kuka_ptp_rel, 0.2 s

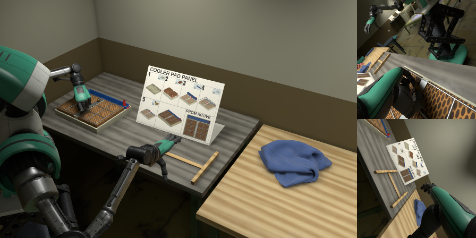R joints 31 64 -15 126 68 -54 -21, 513 -205 1031, 51 -1 -86, 50 82 28, 96, tips 15 -33 109, 21 127 110, 4 128 111, -12 128 107, -30 122 87. L joints -36 70 42 86 112 -96 -104, 297 520 873, -1 0 -100, -4 100 0, 6, tips 22 -33 107, 18 -62 109, 7 -45 64, -10 -42 57, -22 -41 52. Torso joints 251. Base. Camera 143 -1189 1923, 31 77 -56, 92 -38 -1

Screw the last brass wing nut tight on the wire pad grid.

R: PTP_REL {A1 -0.04, A2 0.05, A3 0.05, A4 0.06, A5 0.01, A6 0.02, A7 0.04}
L: PTP_REL {A1 -2.29, A2 -1.87, A3 3.01, A4 1.63, A5 -0.56, A6 2.33, A7 4.17}
L: GRIP(0.0)
L: SET_thumb({thumb_x -0.1, thumb_y 1.4, thumb_z 0.1})
L: SET_middle({middle_x 0.0, middle_y 0.8, middle_z 1.5})
L: SET_ring({ring_x 0.3, ring_y 0.2, ring_z 1.8})
L: SET_little({little_x -0.5, little_y -0.4, little_z 1.6})
